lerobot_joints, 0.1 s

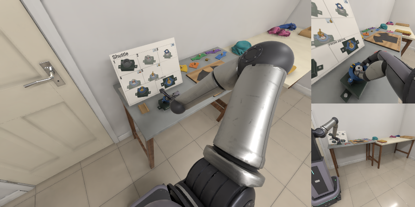R joints 150 46 -11 126 22 52 17, 481 -363 885, 67 13 -73, 19 -98 0, 7, tips 14 26 104, 13 54 105, 6 37 56, -8 35 51. Torso joints 725. Base. Camera 116 -44 1394, 55 -35 -76, -53 -85 0
{"j1.pos": 150.2, "j2.pos": 45.6, "j3.pos": -11.5, "j4.pos": 126.1, "j5.pos": 21.7, "j6.pos": 51.5, "j7.pos": 17.4, "grip.pos": 8, "thumb_x.pos": 13.9, "thumb_y.pos": 25.8, "thumb_z.pos": 104.4, "index_x.pos": 12.6, "index_y.pos": 53.8, "index_z.pos": 105.4, "middle_x.pos": 5.5, "middle_y.pos": 36.6, "middle_z.pos": 56.4, "ring_x.pos": -8.4, "ring_y.pos": 34.7, "ring_z.pos": 50.6, "t1.pos": 725.3, "forward.pos": 0.0, "left.pos": 0.0, "turn_left.pos": 0.0}

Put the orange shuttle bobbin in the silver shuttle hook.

{"j1.pos": 150.2, "j2.pos": 45.6, "j3.pos": -11.5, "j4.pos": 126.1, "j5.pos": 21.7, "j6.pos": 51.6, "j7.pos": 17.4, "grip.pos": 10, "thumb_x.pos": 13.9, "thumb_y.pos": 24.3, "thumb_z.pos": 104.5, "index_x.pos": 12.7, "index_y.pos": 55.3, "index_z.pos": 105.4, "middle_x.pos": 5.5, "middle_y.pos": 36.6, "middle_z.pos": 56.7, "ring_x.pos": -8.4, "ring_y.pos": 34.7, "ring_z.pos": 50.5, "t1.pos": 725.3, "forward.pos": 0.0, "left.pos": 0.0, "turn_left.pos": 0.0}
